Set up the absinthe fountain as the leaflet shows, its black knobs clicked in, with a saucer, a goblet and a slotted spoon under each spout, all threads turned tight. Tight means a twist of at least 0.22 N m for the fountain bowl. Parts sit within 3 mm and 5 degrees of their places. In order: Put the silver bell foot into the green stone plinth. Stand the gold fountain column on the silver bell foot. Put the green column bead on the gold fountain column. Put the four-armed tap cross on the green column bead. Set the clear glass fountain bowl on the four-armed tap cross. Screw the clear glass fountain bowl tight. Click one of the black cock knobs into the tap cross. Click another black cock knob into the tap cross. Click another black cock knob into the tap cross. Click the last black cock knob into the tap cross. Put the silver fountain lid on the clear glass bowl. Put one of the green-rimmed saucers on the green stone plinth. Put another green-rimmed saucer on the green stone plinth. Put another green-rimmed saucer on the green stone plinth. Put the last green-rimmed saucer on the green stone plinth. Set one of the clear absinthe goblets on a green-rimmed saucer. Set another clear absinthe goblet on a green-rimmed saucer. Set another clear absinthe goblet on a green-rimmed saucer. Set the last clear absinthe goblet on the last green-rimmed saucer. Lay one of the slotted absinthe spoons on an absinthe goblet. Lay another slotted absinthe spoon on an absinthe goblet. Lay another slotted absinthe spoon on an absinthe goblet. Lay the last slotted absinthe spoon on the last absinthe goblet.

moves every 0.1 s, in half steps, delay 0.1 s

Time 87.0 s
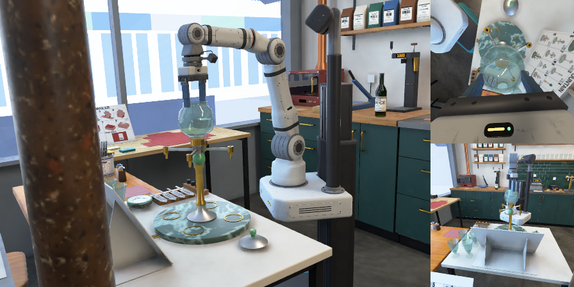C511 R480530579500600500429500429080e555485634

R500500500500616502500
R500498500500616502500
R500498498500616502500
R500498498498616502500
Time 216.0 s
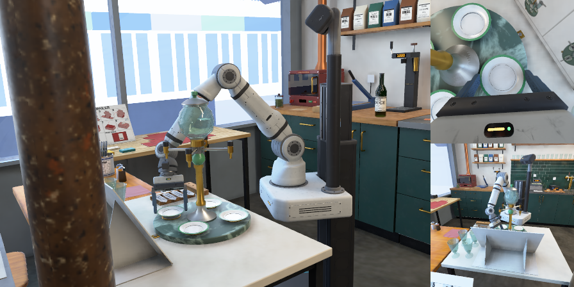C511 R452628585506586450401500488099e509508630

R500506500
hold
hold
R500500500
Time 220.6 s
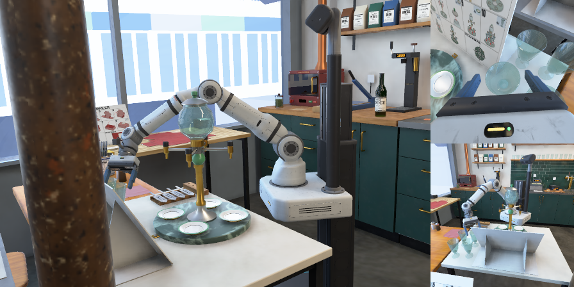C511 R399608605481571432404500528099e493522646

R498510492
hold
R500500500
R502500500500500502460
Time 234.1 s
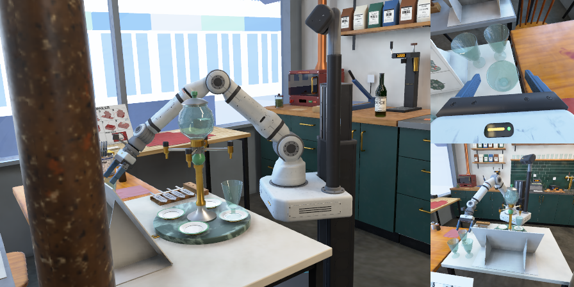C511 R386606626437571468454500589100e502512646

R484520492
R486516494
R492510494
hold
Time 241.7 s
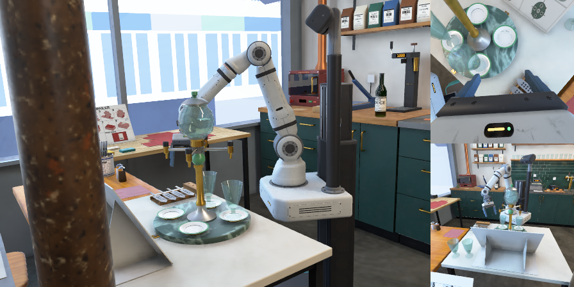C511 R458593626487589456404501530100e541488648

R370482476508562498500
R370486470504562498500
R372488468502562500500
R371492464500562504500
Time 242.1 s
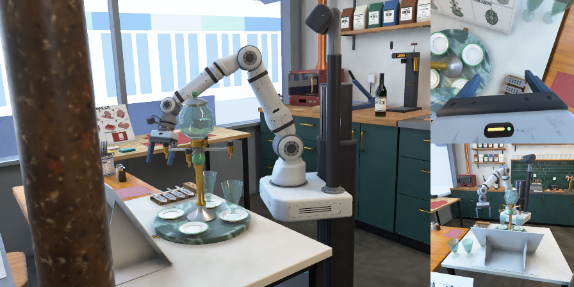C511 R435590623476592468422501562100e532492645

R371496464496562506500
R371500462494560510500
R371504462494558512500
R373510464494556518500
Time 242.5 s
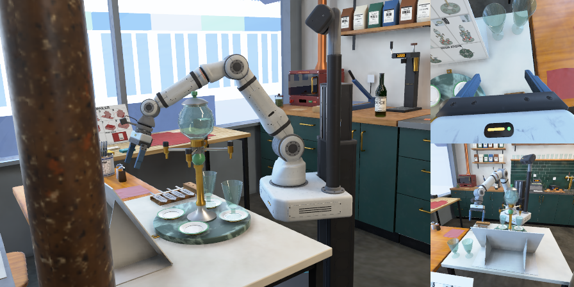C511 R407589615461590482458500591100e514503638

R374514468494552522500
R380520472494548528500
R388522474496544530500
R396528477498538530500
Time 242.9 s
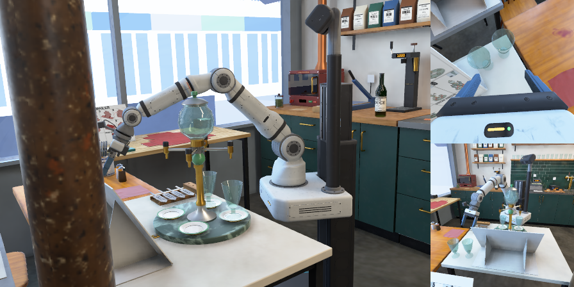C511 R382592610444583496492500600100e501516630

R404530481500532528500
R422532489500526524500
R444530495500520516500
R470518496500510510500
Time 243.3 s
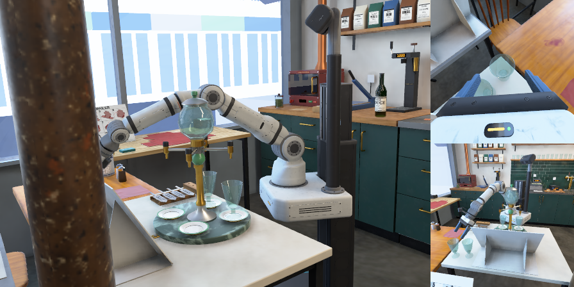C511 R366598607433573508512500599100e493528625

R488508498
hold
R502500500500500500500
hold
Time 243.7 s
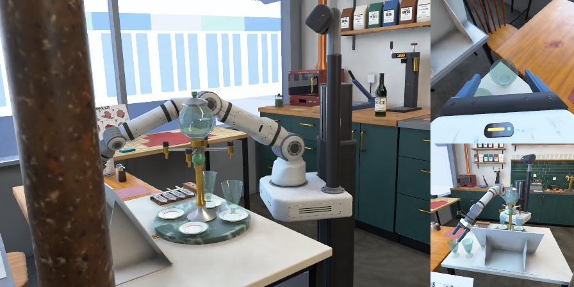C511 R362600607430570511516500599100e490532624

hold
R490512504
R480526506
R476532508
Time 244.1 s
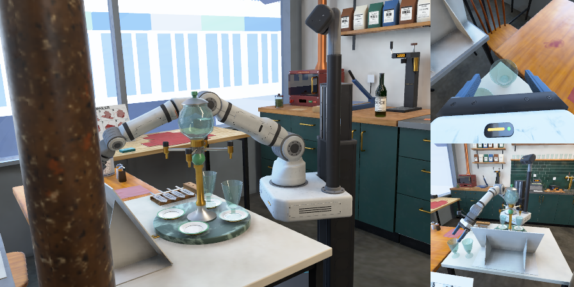C511 R361601607430571511516500599100e488535624

R480526504
R484518504
R482520502
R482520502
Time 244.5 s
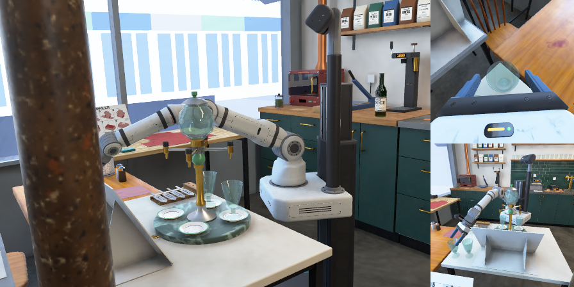C511 R357607608430571511516500599100e485541624

R484516502
R490510502
hold
hold
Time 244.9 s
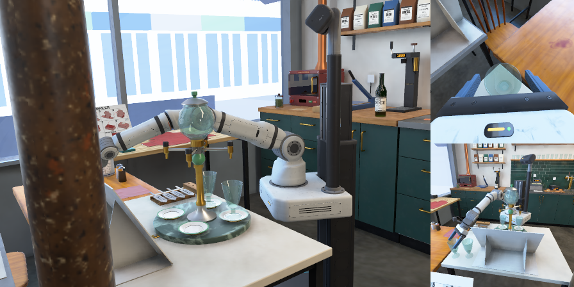C511 R354610609430571511516500599100e483545624

R502500500500500500460
R502500500500500500460
R500498500500500500460
R500498500500500500460
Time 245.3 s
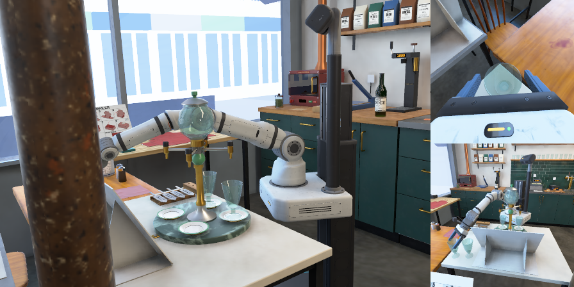C511 R354610609430571511516500599088e483545624

R500500500500500500460
R502500500500500500460
R500500500500500500490
R500500500500500500490
R500500500500500500490
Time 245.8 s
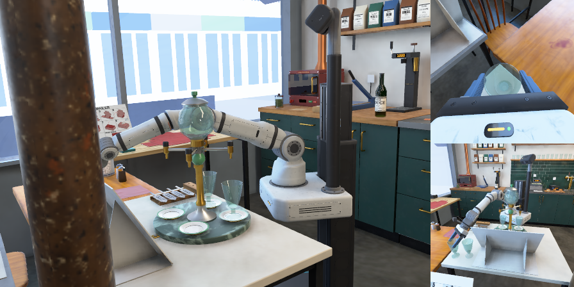C511 R354610609430571511516500599075e483545624

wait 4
R500480500
R500456500
R502420500500502500500
R506396500
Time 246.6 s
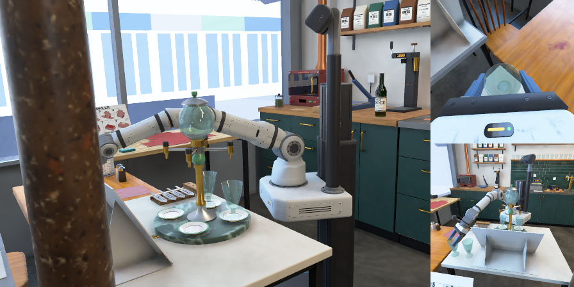C511 R354603609430571512517500599075e484543624

R510378498
R518374496500502500500
R534376488
R552382477500502500500
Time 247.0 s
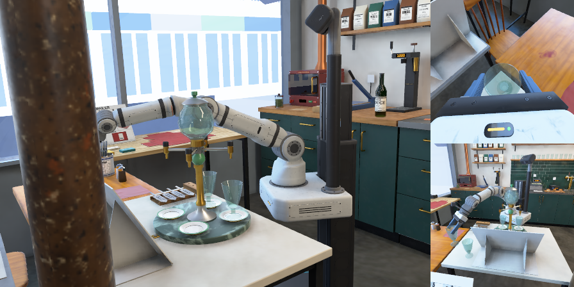C511 R358579608431571513518500598075e489534624

R572398465500502502500
R585414455500504500500
R595432443
R597438437500504500500
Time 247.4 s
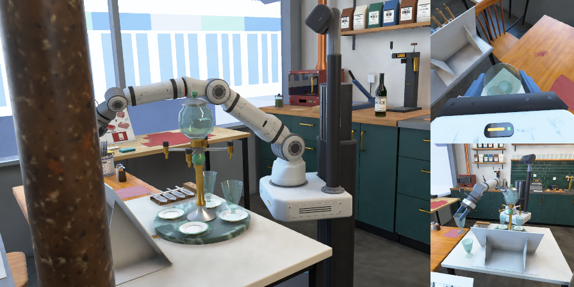C511 R373561599431571514520500598075e502517622

R597446433500504500500
R597450429500504500500
R597458425500504500500
R599464423500506500500
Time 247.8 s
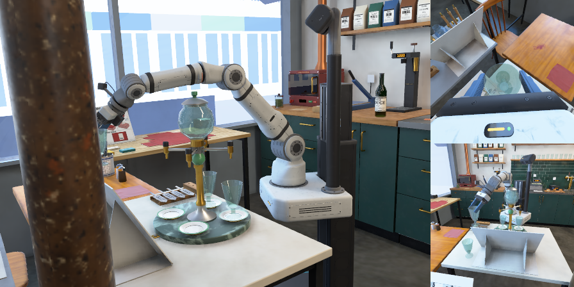C511 R390552587431570515522500598075e513508619

R599476419500508498500
R597488417500508498500
R595502415500510500500
R593514415500512500500
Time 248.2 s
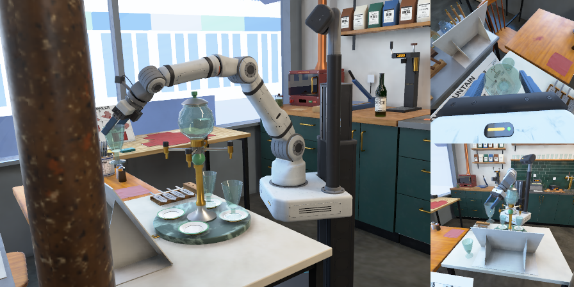C511 R412548568432571520528500596075e527501613

R591532415500516500500
R587546417500518500500
R583560421500522500500
R581566427498526500500
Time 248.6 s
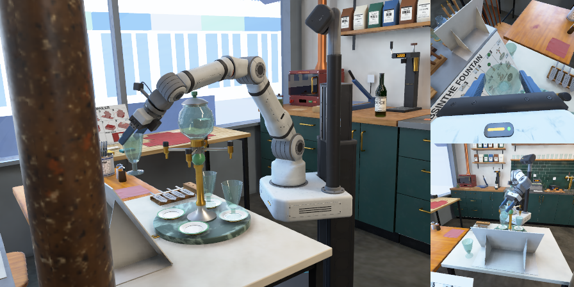C511 R430556552435570528539500592075e532503603

R579576435498532500500
R581580443500538500500
R585586455500544498500
R590590469500550498500
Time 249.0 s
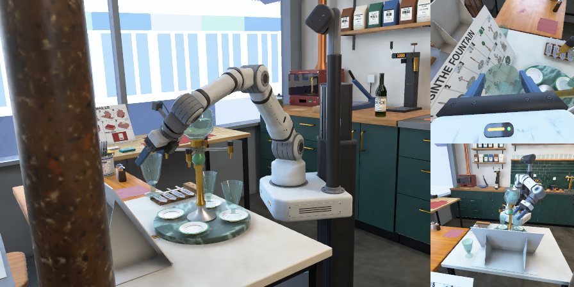C511 R446572540444571543561500579075e533512589

R594590493500548500500
R596586511500540500500
R594580531500528500500
R589570541500516500500
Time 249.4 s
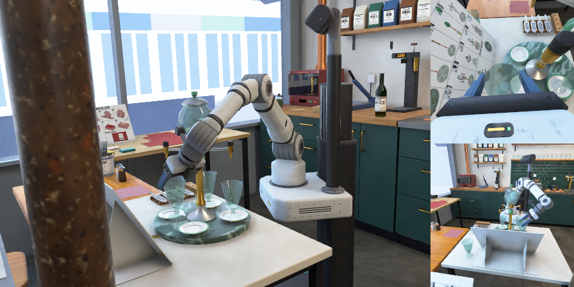C511 R465590541458570557581500559075e535517583

R571554541500508498500
R552536531
R526518518
hold
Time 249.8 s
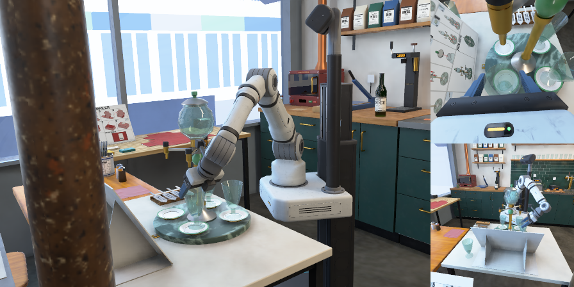C511 R476598547460570559583500556075e540512585

hold
hold
hold
R488502518
R476508534500498502500
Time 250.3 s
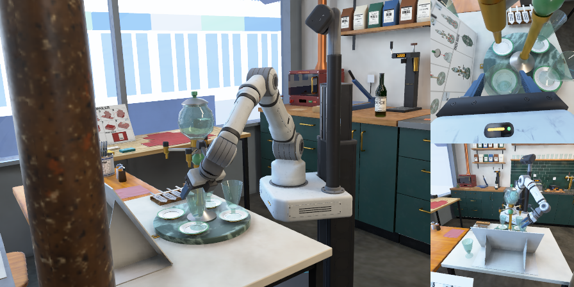C511 R476598547461571559583499556075e539512586

R475514538
R484520526
R494520512
R498516504
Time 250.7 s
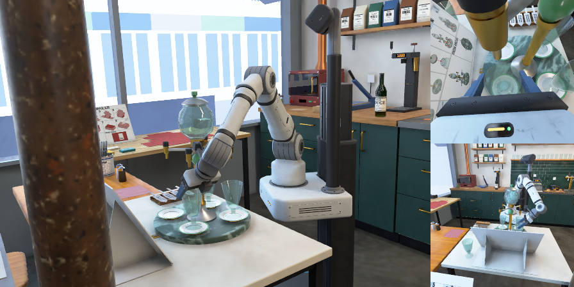C511 R472602554460570558582500557075e538511588

hold
R500502500
hold
hold
R500498500
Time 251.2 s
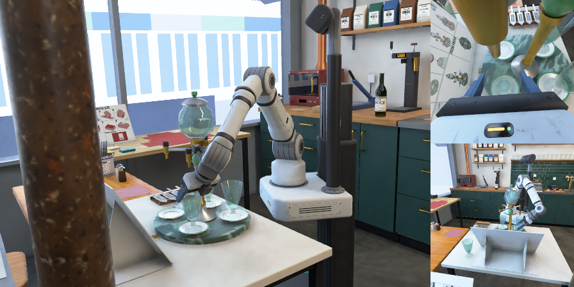C511 R472603554460570558582500557075e537512587

hold
hold
hold
R500500500500500500525
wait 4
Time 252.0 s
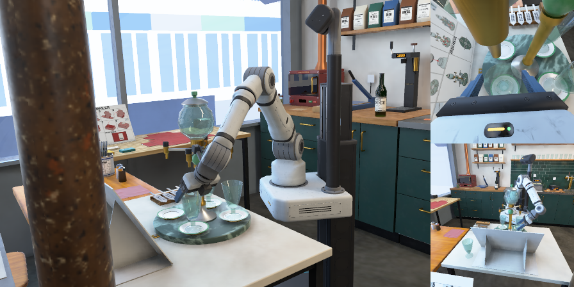C511 R472603554460570558582500557094e537512587

hold
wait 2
R516498480
R529496460
R539492439498498500500
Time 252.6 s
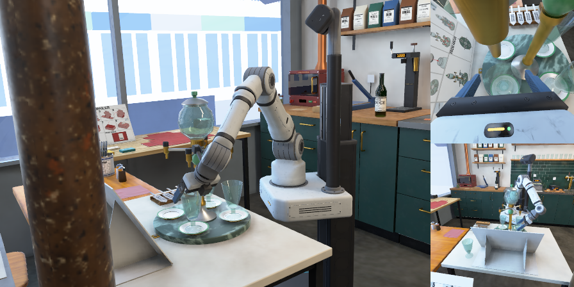C511 R474603552460570558582500557100e538513585

R537486433498494498500
R517468428496482496500
R493448424492470492500
R463424431488460488500
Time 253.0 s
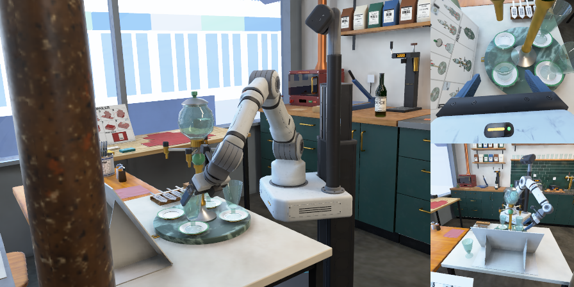C511 R479599538456572554577500563100e542514582

R441414445486454486500
R425410465486448484500
R420410485488444482500
R416416507490444482500
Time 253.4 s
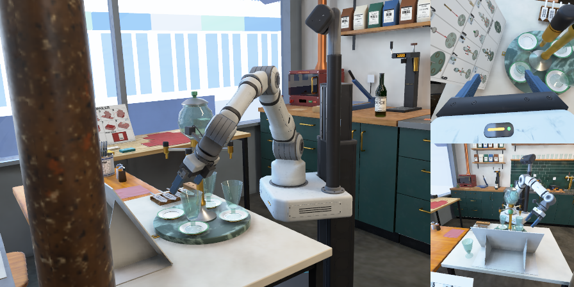C511 R467582528451581531553500585100e540508590

R414424525492444482500
R413434543496444484500
R413440553498444486500
R411452561500446490500
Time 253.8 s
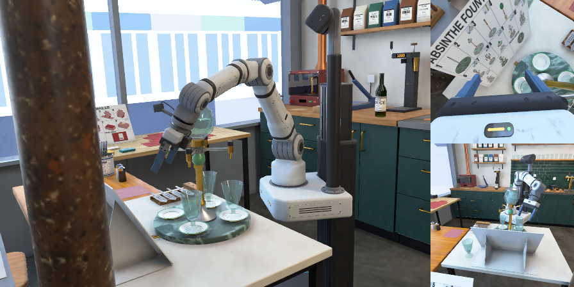C511 R450567534453588508517500599100e535502602

R409460565500448492500
R407468569500450496500
R405476571500450498500
R405486571500450500500
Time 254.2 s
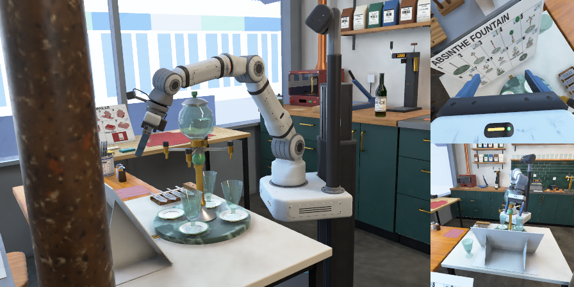C511 R431559547458590492481501598100e527501612

R405496573500452504500
R405508573498452506500
R409518573496452510500
R411532573494454512500
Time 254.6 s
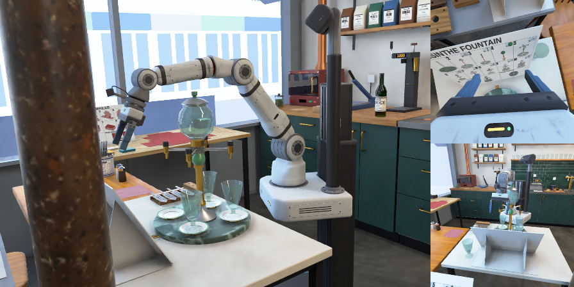C511 R412559562461589477450501587100e517505619

R417542571492456512500
R421552569488456514500
R427560567486456514500
R433570565482458514500
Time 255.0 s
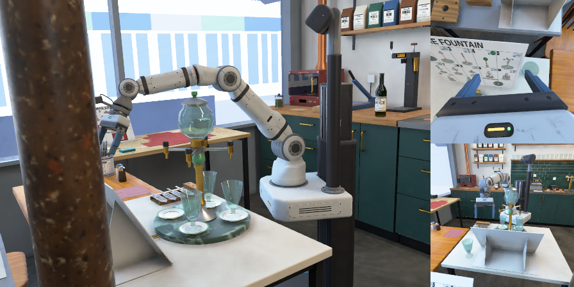C511 R396568576464584459426501567100e505512628

R437576561482460514500
R439582557480462512500
R443584553478462512500
R451586545478464510500
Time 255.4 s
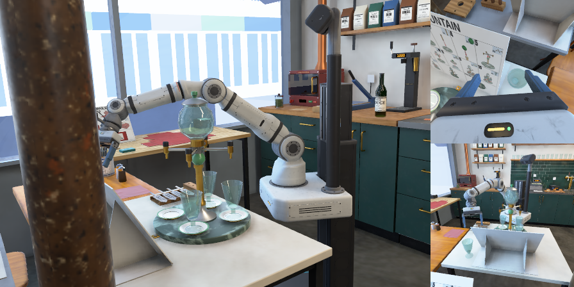C511 R383583588471574440410501545100e490528637

R458582535480466508500
R472562516486474506500
R482542504492484502500
R494516498496494502500
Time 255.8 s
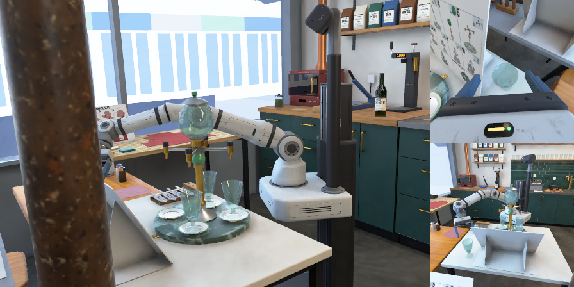C511 R376598594481565426403500525100e479549642

hold
hold
R500500500
hold
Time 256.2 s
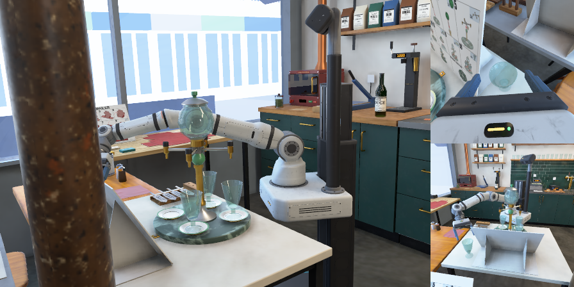C511 R375600594482564425403500523100e478550642

hold
R498514490
R496528482
R496532478
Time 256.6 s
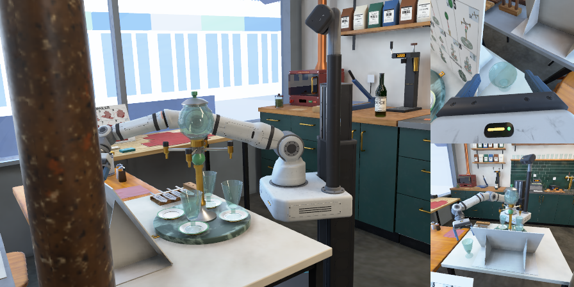C511 R375601593482564426403500524100e478552641

R496522480
R496518482
R496520482
R496520484
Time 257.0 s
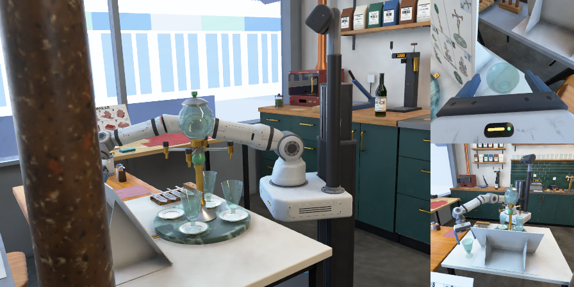C511 R374607589482564426403500524100e477557639

R498516484
R498512490
hold
hold
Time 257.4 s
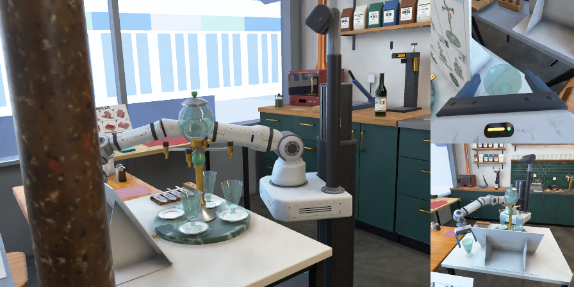C511 R373610586482564426403500524100e476559638

R500498500500500500460
R500498500500500500460
R500500500500500500460
R500500500500500500460
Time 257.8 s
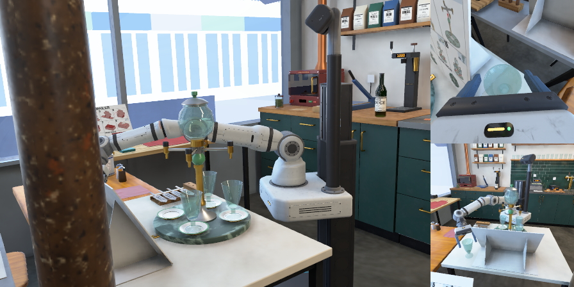C511 R373609586482564426403500524088e476559638

R500500500500500500460
R502498500500500500460
R502498500500500500490
R500498500500500500490
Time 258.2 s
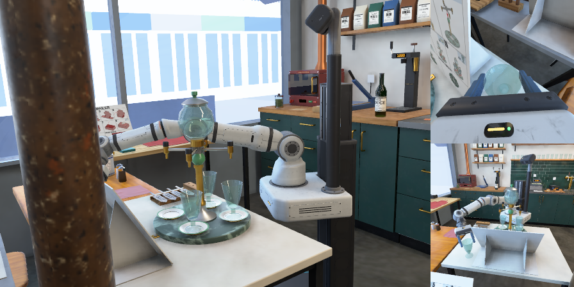C511 R373610586482564426403500524074e476559638

R500498500500500500490
hold
hold
hold
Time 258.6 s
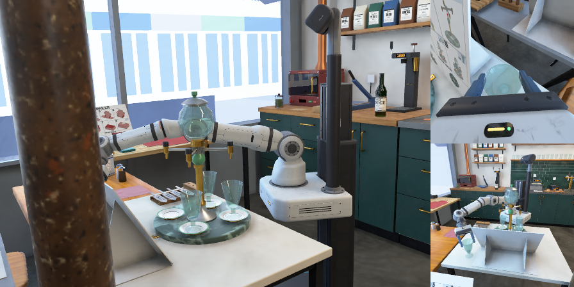C511 R373610586482564426403500524074e476559638

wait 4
R500496502
hold
hold
R502498500
hold
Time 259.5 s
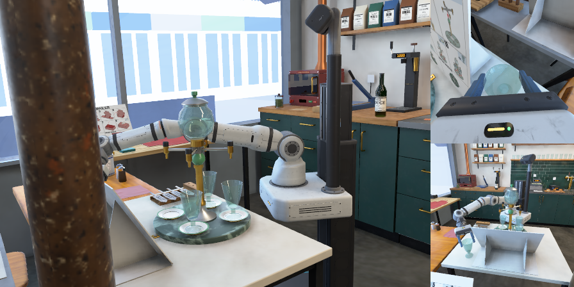C511 R373609586482564426403500524074e476559638

R502488500
R502472502500498500500
R504456520500496500500
R513450548500492500500
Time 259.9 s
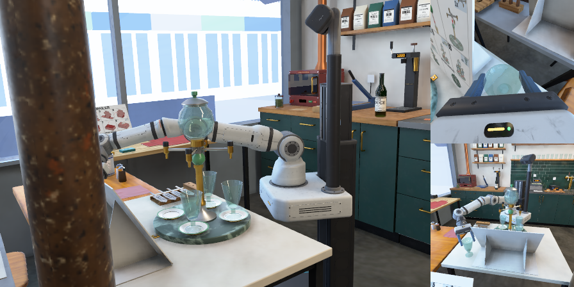C511 R374605587483565426403500522074e476558638

R527452570500488500500
R549460571500480500500
R575466549500470500500
R602470519500460500500
